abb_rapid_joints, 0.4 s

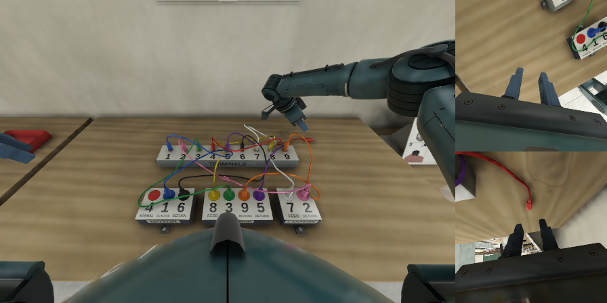R joints 105 17 -128 66 83 -93 -51, 591 -287 85, 7 -69 -72, 99 10 0, 30. L joints 108 100 -80 118 108 -98 -20, 326 420 210, 25 -22 -94, -67 -74 0, 30. Torso joints 353. Base. Head 0 46. Camera 110 0 432, 70 0 -72, 0 -100 0
T_ROB_R: MoveAbsJ [104.7,16.7,-128.0,65.8,82.6,-93.5,-51.2], vmax, fine, tool0;
T_ROB_R: g_MoveTo 29.5;
T_ROB_L: MoveAbsJ [108.4,100.0,-80.1,117.7,107.9,-98.1,-20.1], vmax, fine, tool0;
T_ROB_L: g_MoveTo 29.5;
Set_torso [353.2];
Set_base [0.0,0.0,0.0];
Set_head [0.0,45.7];

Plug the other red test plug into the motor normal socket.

T_ROB_R: MoveAbsJ [103.1,16.9,-127.2,65.7,80.7,-93.4,-49.5], vmax, fine, tool0;
T_ROB_L: MoveAbsJ [108.4,100.1,-80.2,117.7,107.9,-98.0,-20.2], vmax, fine, tool0;
Set_base [-0.2,0.0,0.0];
Set_head [0.1,45.7];
